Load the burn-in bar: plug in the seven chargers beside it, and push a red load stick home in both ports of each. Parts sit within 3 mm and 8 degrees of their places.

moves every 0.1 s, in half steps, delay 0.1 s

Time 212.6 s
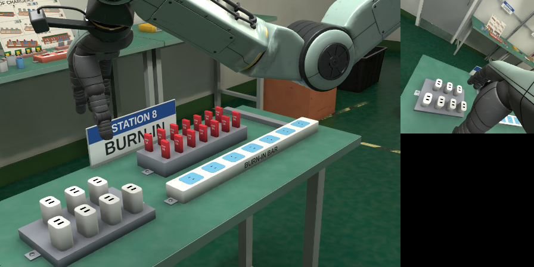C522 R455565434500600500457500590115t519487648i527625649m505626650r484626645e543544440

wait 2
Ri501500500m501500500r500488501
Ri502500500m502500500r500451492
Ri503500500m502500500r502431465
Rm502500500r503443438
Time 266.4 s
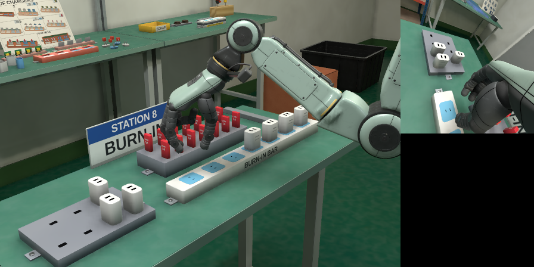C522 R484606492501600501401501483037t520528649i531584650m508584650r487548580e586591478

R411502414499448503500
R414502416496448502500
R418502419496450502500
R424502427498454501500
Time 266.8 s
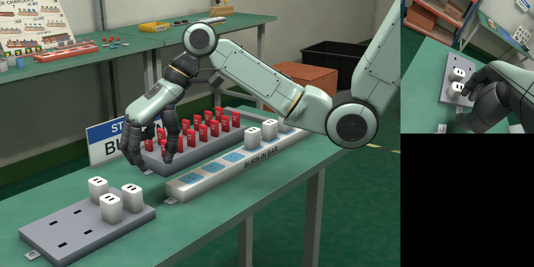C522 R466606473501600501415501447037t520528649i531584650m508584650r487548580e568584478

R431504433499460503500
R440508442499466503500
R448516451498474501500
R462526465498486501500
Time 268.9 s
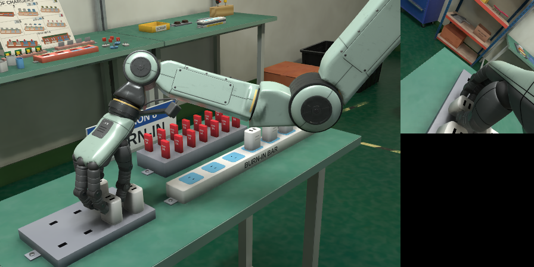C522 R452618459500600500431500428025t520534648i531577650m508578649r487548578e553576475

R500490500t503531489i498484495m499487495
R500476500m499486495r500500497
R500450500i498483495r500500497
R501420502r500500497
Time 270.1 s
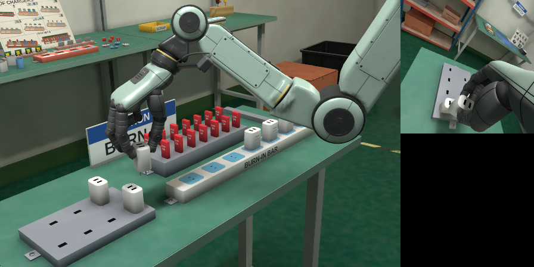C522 R473597480499600499403499474024t520535648i531577650m509578649r487552568e570585478

R577510574501554497500
R577510574502554499500
R578510576502556499500
R578510576501556497500
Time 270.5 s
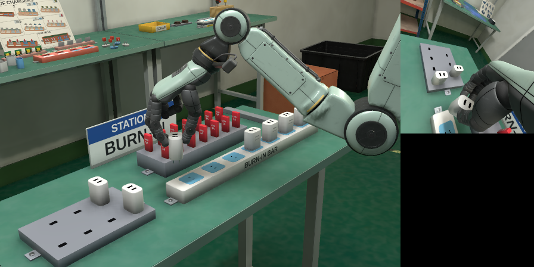C522 R490599497499600499401499516024t520535648i531577650m509578649r487552567e586591477

R578510576501554497500
R575510575501554497500
R573510572501552497500
R569512567503548496500
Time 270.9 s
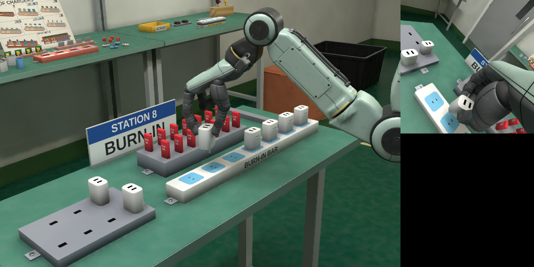C522 R504600511499600499413500549024t520535648i531577650m509578649r487552567e598593475

R558514559503540496500
R550518550502532499500
R537524538502520499500
R524530522501508497500
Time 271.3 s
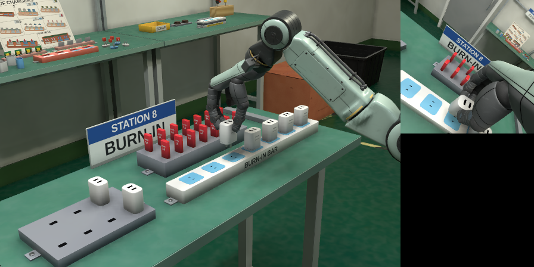C522 R516604522499600499427500569024t520535648i531577650m509578649r487552567e605594472

R510528511
R504520505502502499500
R501510502
R500504500
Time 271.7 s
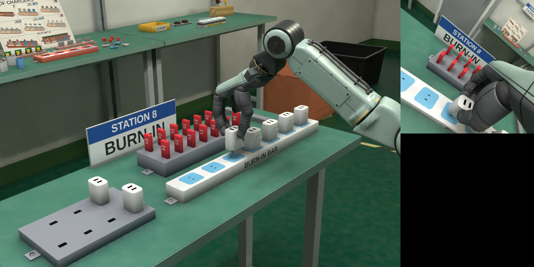C522 R517609524500600500428500570024t520535648i531577650m509578649r487552567e608594471

hold
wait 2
R500504500
R500508500
R500510500
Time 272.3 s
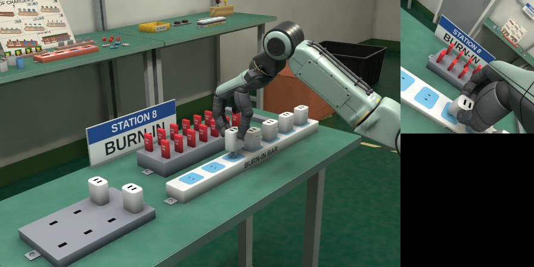C522 R517610524500600500428500570024t520535648i531577650m509578649r487552567e608594471

R500510500500502500500
R500510500
R499510498
R500512500
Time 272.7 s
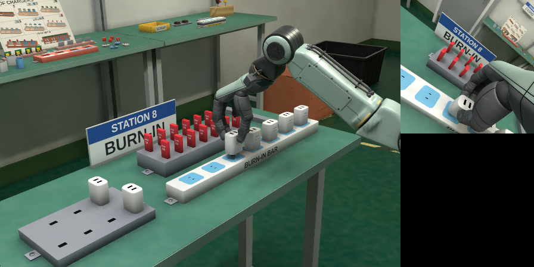C522 R517612524500600500429500570024t520535648i531577650m509578649r487552567e609594470

R500512500
R500514500
R500514500
R500514500t504530490
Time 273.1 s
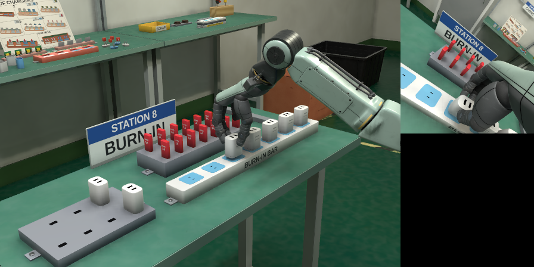C522 R517614524500600500429500570024t520535648i531577650m509578649r487552567e610594470

R500518500
R500522500
R500520500
R500522500
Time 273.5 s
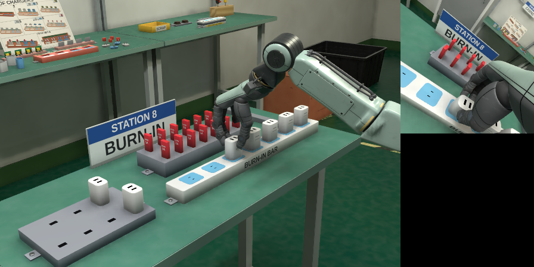C522 R517615524499600500429499570024t520534648i531577650m509577649r487552567e611594469

R500526500
hold
hold
R500516500t502520494i498490497m499491497
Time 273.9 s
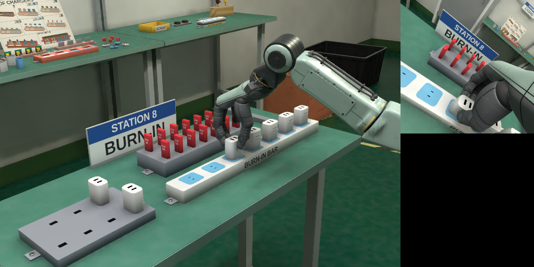C522 R517615524499600500429499570023t520534648i531577650m509577649r487552567e611594469

R500506500t500505499i500498499m500498499
R500506500t500499500i500501500m501500500
Rm500501500
Rt501500500i500501500
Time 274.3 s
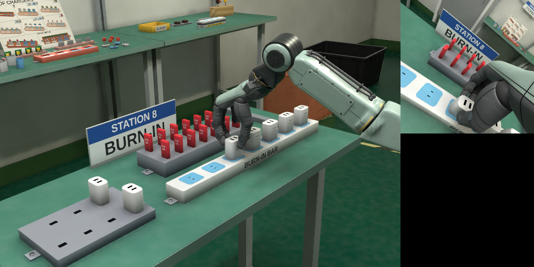C522 R517615524500600500429500570028t519532648i531578650m509579649r487552567e611594469

Ri500501500m500501500
R500502500t500497500i500503500m500504500
Rt500496500i500506500m500506500r500498505
Rt500496500i500505500r500498506
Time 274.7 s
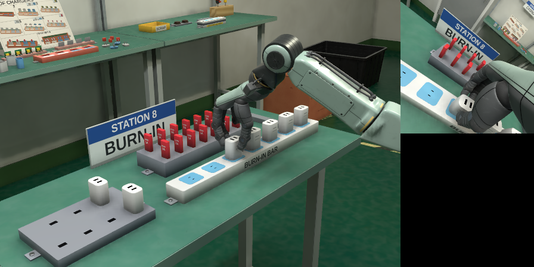C522 R517616524500600500429500570036t520529649i531583650m509584649r487551570e611594469

R500498500t500498500i500502500m499501501r500499506
R500494500r500499506
R500484500t500501500r500499506
R497464499r500498505
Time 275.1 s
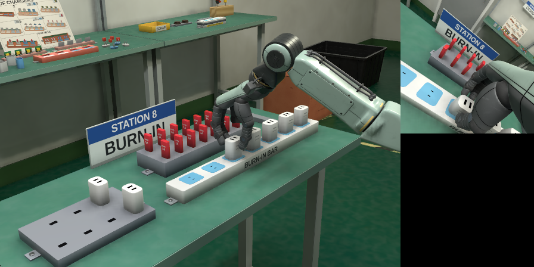C522 R517613524500600500429500570037t520528649i531584650m508584650r487549578e610594470

R491448495500496500500
R467456482500484500500
R443474467500470500500
R426488455500456500500
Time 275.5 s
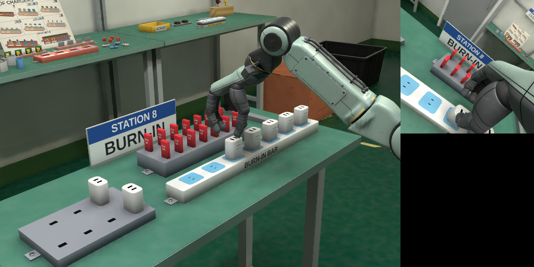C522 R508605518500600501418500558036t520529649i531584650m508584650r487548579e603594473

R417496450498448501500
R414500448498446501500
R414502448498444501500
R414504448498444501500
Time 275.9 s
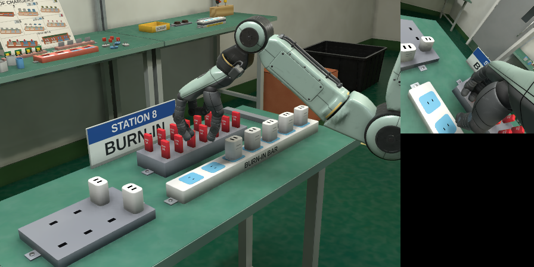C522 R492605508501600500403501525036t520529649i531584650m508584650r487548579e590592478

R414502448499446503500
R414502448499446503500
R414502448498444501500
R414502448498444501500
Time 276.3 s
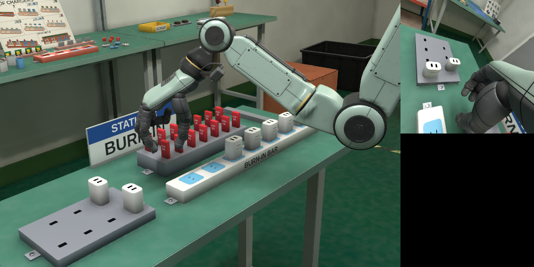C522 R470606495501600500403501477036t520529649i531584650m508584650r487548579e574586482

R415504449499446503500
R417504450499446503500
R420502451499448503500
R426506455498454501500
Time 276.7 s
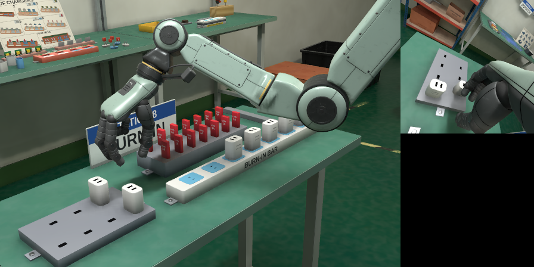C522 R452606484501600501419501441036t520529649i531584650m508584650r487548579e555576485

R433514461498462501500
R448526469499476503500
R466536479499490503500
R484540490
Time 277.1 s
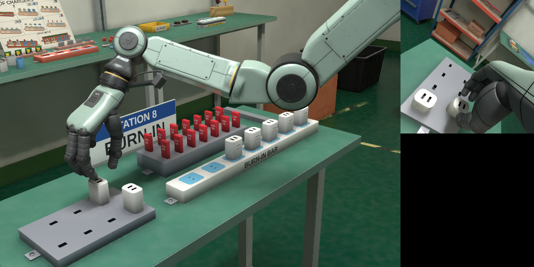C522 R443611478501600500429501429036t520529649i531584650m508584650r487548579e543567485

R495536498
R500526500
R501516502
R500508500
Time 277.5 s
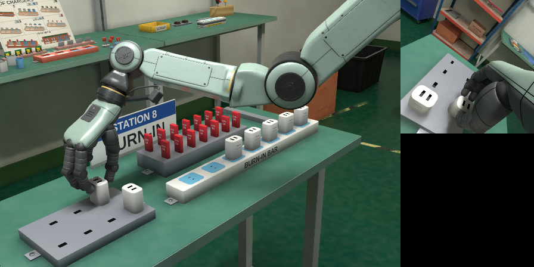C522 R442617478500600500429500429036t520529649i531584650m508584650r487548579e543567484

hold
hold
hold
Rt500502500i500497500m500496500
Rt500504500i500495500m500495500
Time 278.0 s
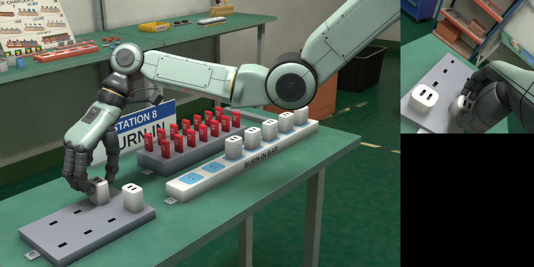C522 R442618478500600500429500430035t520529648i531583650m508583650r487548579e544567484

Rt500504500i500495500m500495500
Rt500504500i500495500m500495500
Rt500499500i500495500m500499500
Rt500504499i499497499m500497499
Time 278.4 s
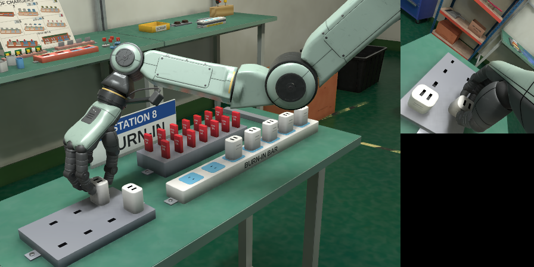C522 R442617478500600500429500430028t520531649i531578650m508578650r487548579e544567484

Rt501517496i499493498m500492497r500501497
Rt503529491i498489496m500487495r500500496
R501494502t503531489i498486495m499486494
R500478500t503531489i498484495m499484493r500500497
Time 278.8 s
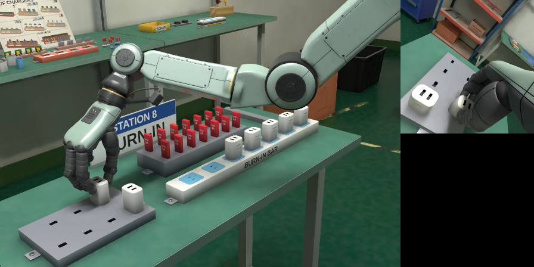C522 R442617478500600500429500430024t520534648i531577650m508578650r487548576e544567484

R502454499r500500497
R503428501r500500497
R512422507500510500500r500501497
R530440517500524500500r500501497
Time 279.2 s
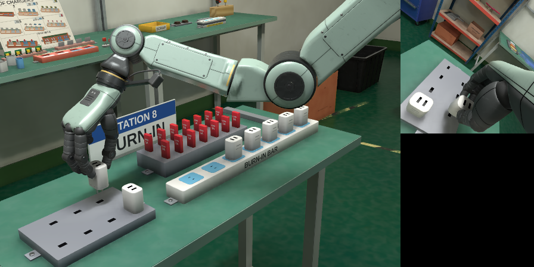C522 R443603479499600500427500432024t520534648i531577650m508577650r487549572e543567485

R549466525499538498500
R564486532499548498500r500501497
R572500537499554498500
R573506539500556500500
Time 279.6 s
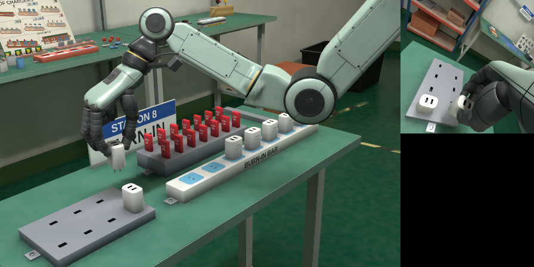C522 R458599486499600500406499465024t520534648i531577650m508577650r487550568e558578483

R573508539502556499500r500502499
R572508537501554497500
R572506537499554498500
R573506539501556497500
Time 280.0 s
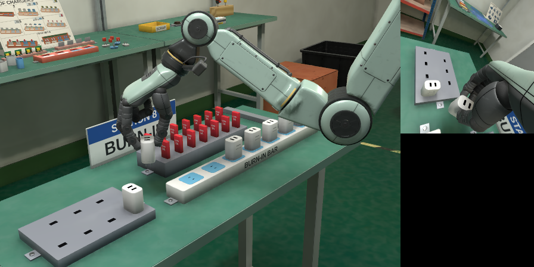C522 R472600493499600499400499501024t520534648i531577650m508577650r487552567e574587479

R573506539501556497500
R573506539502556499500
R573506539502556499500
R573508539501556497500
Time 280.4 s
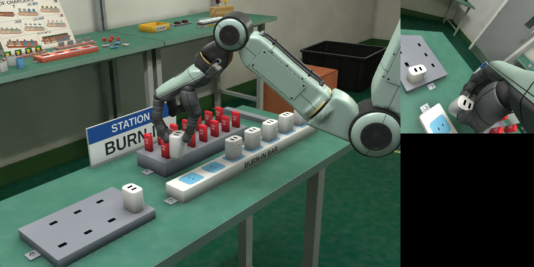C522 R488601502499600500409499542024t520534648i531577650m508577650r487552567e587591475

R570510536501550497500
R562514533501540497500
R550520527501528497500
R533528518502516499500
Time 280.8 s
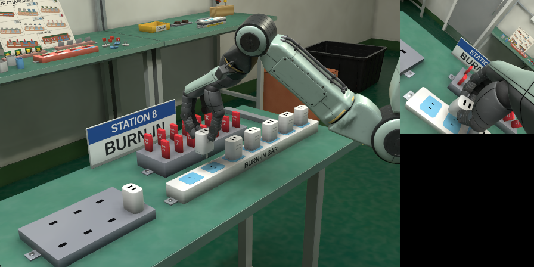C522 R501604509499600499426500568024t520534648i531577650m508577650r487552567e597593473

R518528511
R509522505
R503512501
hold
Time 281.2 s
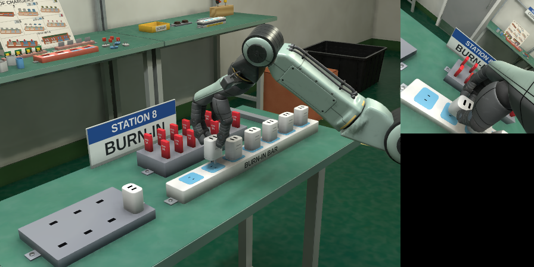C522 R504609510500600500428500570024t520534648i531577650m508577650r487552567e601594472

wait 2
R500502500
R500506500499500498500
R500508500
R500508500
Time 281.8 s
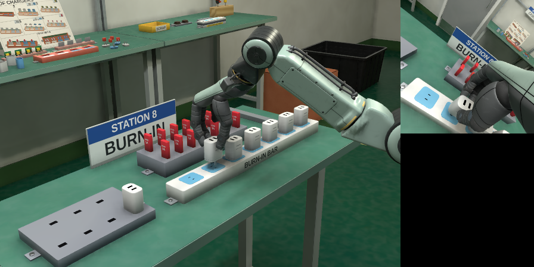C522 R504610510500600500428500570024t520534648i531577650m508577650r487552567e601594472

R500510500
R500512500
R500512500
R500512500
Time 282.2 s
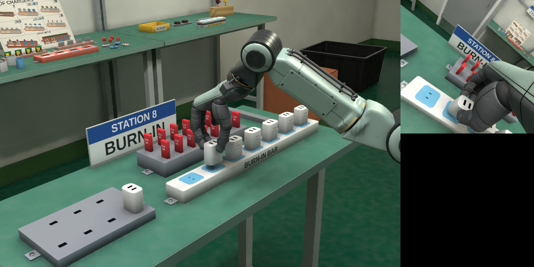C522 R504612510500600500428500570024t520534648i531577650m508577650r487552567e602594472

R500514500
R502516499
R500514500
R500516500
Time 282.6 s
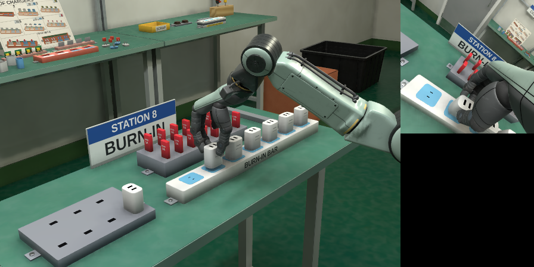C522 R504614510500600500428500570024t520534648i531577650m508577650r487552567e603594471

R500520500
R500524500
R500524500
R502524499
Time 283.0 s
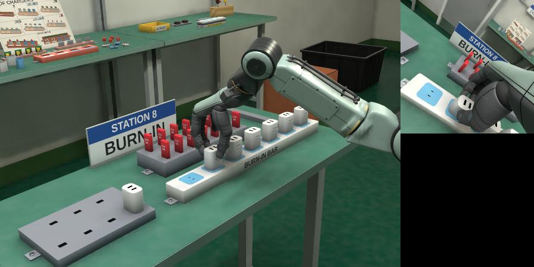C522 R504615510500600500428500570023t520534648i531577650m508577649r487552567e604594471

R502526499
hold
hold
R501516502t502522494i498489497m499489496
R501506502t500506499i499497499m500497499
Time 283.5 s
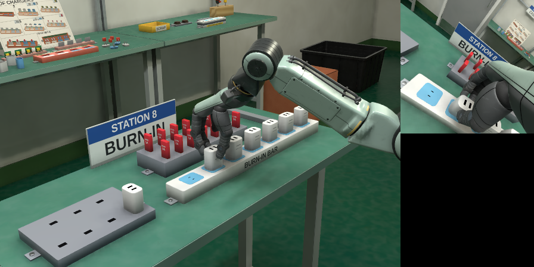C522 R504615510499600500428499570023t520534648i531577650m508577649r487552567e604594471

R500506500499500498500t500499500i500501500m501500500
Rm500501500
Ri500501500
Rt500500499i500501500m500501500
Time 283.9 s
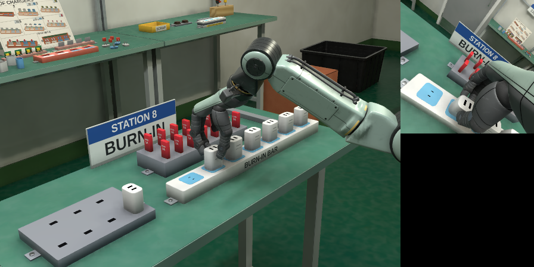C522 R504615510500600499428501570028t520532648i531578650m508579650r487552567e604594471

Rt500497500i500503500m500503500
Rt500495500i500506500m500505500r500498504
Ri500505500r500499506
R500498500t500499500i500502500r500499506
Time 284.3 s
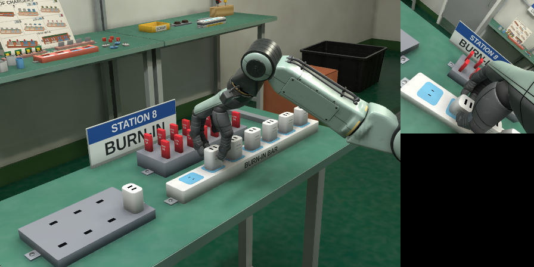C522 R504616510500600500428501570035t520528648i531583650m508583650r487551570e604594471

R500494500r500499506
R500486500t500501501r500498505
R497466499r500498505
R493450494500496500500
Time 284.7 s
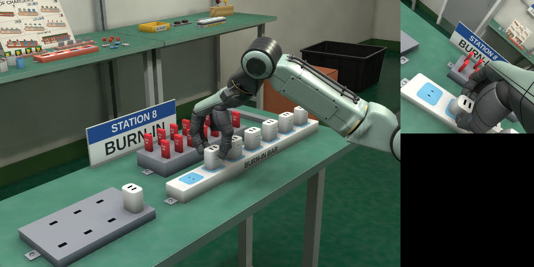C522 R504613510500600500428500570037t520528649i531584650m508584650r487549578e602594472

R480456481500482500500
R464472466500468500500
R456488459500456500500
R456498457500450500500
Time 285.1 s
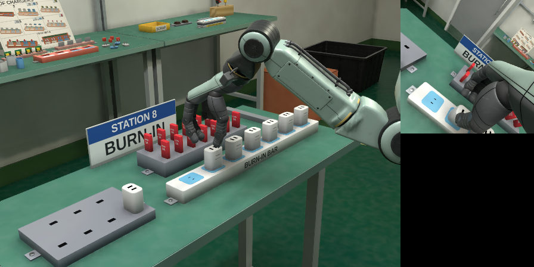C522 R497605504500600500414500552036t520528649i531584650m508584650r487548580e596593473

R456502457500446500500
R454502458498446501500
R454502458498446501500
R456502457498446501500
